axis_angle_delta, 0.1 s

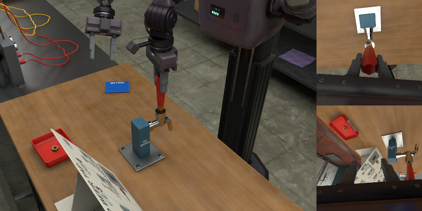R 537 -191 266, 47 40 -79, -82 53 -22, 52. L 502 40 250, 0 1 -100, -37 -93 -1, 32. Base. Camera 1106 616 812, -57 -55 -61, -70 71 0

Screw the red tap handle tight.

right position: 0.0 0.0 0.0
left position: 0.0 0.1 -0.1; rotation: -0.04 -0.02 -1.00 9.0; gripper: 0.0
base: 0.0 0.0 0.0
